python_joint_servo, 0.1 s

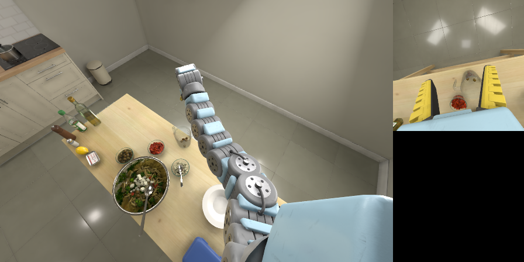R joints 86 22 -20 10 -22 -35 -128, 451 -617 304, -1 -15 -99, -95 30 -3, 92. Torso joints 536. Base. Camera 240 -64 969, 15 -49 -86, -96 -29 0
arm.servo_j([1.507, 0.390, -0.355, 0.179, -0.380, -0.616, -2.240])
arm.gripper.move(0.092)
torso.move(0.536)
base.move(0.000, 0.000, 0.000)

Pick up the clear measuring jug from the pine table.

arm.servo_j([1.389, 0.372, -0.319, 0.194, -0.430, -0.615, -2.215])
